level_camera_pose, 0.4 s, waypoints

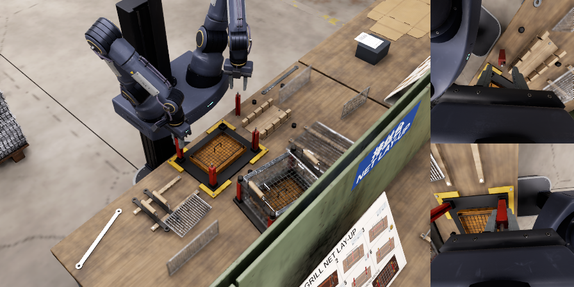R -188 1314 1175, 0 100 0, -72 0 70, 20. L 48 1268 1440, -1 100 -1, 98 1 -21, 44. Base. Camera 1430, -3 75 66, 100 4 0
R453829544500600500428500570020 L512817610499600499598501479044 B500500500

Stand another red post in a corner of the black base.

R453829544500600500428500570000
